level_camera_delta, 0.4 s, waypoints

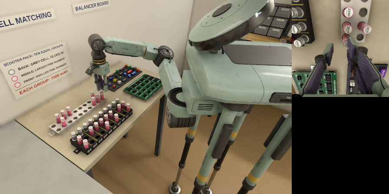R -212 563 824, 1 100 -1, -84 2 55, 28. Base. Camera 668, 2 60 80, 100 -4 0

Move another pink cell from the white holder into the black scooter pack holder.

R488509508501500501500 B500500500
